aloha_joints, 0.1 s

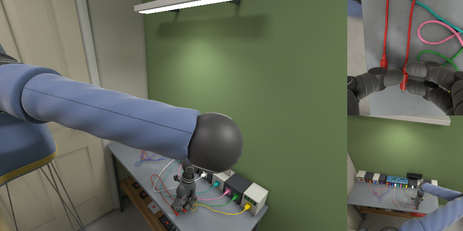R joints 78 67 -117 104 -59 -8 133, 532 -522 16, -13 2 -99, 98 -16 -13, 3, tips 0 -14 160, 15 10 160, -15 12 160. Torso joints 890. Base. Camera 37 -882 814, 69 60 -41, 66 -75 1
[1.361, 1.176, -2.042, 1.813, -1.033, -0.140, 2.330, 0.02, 0.000, -0.014, 0.160, 0.015, 0.010, 0.160, -0.015, 0.012, 0.160, 0.890, 0.000, 0.000, 0.000]

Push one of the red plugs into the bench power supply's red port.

[1.410, 1.190, -2.062, 1.846, -1.058, -0.142, 2.323, 0.00, 0.000, 0.007, 0.144, 0.015, -0.007, 0.149, -0.015, -0.007, 0.149, 0.890, 0.000, 0.000, 0.000]
